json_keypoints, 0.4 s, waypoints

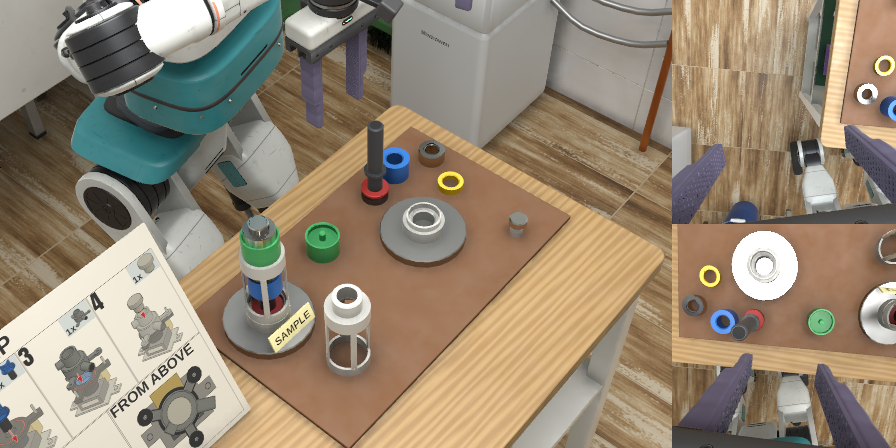R 354 -134 233, -1 -1 -100, -28 -96 1, 68. L 428 212 242, 0 -1 -100, 0 -100 1, 128. Base. Camera 864 -1067 1191, -32 58 -75, 89 46 -2
{"right": {"points": [355.0, -133.0, 353.1, 366.6, -91.5, 232.8, 342.1, -175.7, 233.4]}, "left": {"points": [428.3, 212.2, 361.7, 428.4, 137.6, 242.1, 428.2, 285.6, 241.3]}, "base": [0.0, 0.0, 0.000]}

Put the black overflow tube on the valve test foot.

{"right": {"points": [379.1, -92.8, 314.3, 396.0, -65.7, 194.4, 362.6, -119.8, 194.3]}, "left": {"points": [429.7, 220.0, 361.9, 429.9, 145.9, 241.9, 429.7, 293.9, 241.9]}, "base": [-0.2, -0.1, 0.000]}
